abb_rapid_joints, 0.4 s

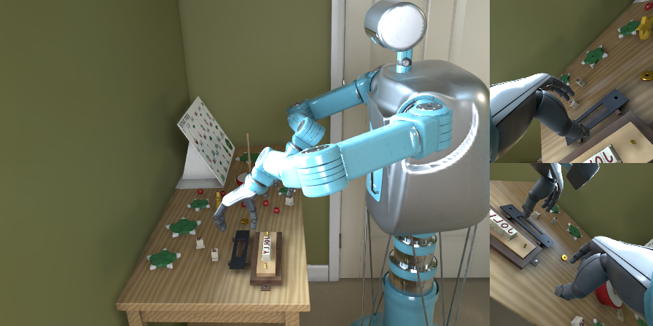R joints 73 17 -86 119 31 -102 92, 426 -8 112, 0 0 -100, 100 1 0, 38, tips 15 11 124, 15 83 125, 6 44 74. L joints 94 39 -106 108 42 -66 86, 534 150 93, 0 0 -100, -100 -1 0, 70, tips 15 -4 124, 24 -89 125, 6 -89 125. Torso joints 299. Base. Camera 373 1208 729, 11 -92 -38, -99 -9 -7
T_ROB_R: MoveAbsJ [73.4,17.1,-85.6,118.6,30.7,-101.7,91.7], vmax, fine, tool0;
T_ROB_R: g_MoveTo 37.6;
T_ROB_R: Set_thumb [14.9,10.6,124.4];
T_ROB_R: Set_index [14.8,82.7,125.3];
T_ROB_R: Set_middle [6.3,43.7,74.3];
T_ROB_L: MoveAbsJ [93.8,38.6,-106.4,108.4,42.3,-66.0,86.4], vmax, fine, tool0;
T_ROB_L: g_MoveTo 69.7;
T_ROB_L: Set_thumb [14.9,-4.4,124.4];
T_ROB_L: Set_index [23.7,-89.2,125.4];
T_ROB_L: Set_middle [6.4,-89.1,125.2];
Set_torso [298.9];
Set_base [0.0,0.0,0.0];

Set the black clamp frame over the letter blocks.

T_ROB_R: g_MoveTo 37.7;
T_ROB_R: Set_thumb [14.6,10.7,124.4];
T_ROB_R: Set_index [14.8,83.3,125.5];
T_ROB_R: Set_middle [6.3,43.9,73.6];
T_ROB_L: MoveAbsJ [88.9,37.1,-107.2,104.6,37.6,-63.3,87.7], vmax, fine, tool0;
T_ROB_L: g_MoveTo 55.5;
T_ROB_L: Set_thumb [15.0,-11.6,124.4];
T_ROB_L: Set_index [23.6,-81.1,125.4];
T_ROB_L: Set_middle [6.4,-81.1,125.2];
Set_base [0.0,0.3,0.0];
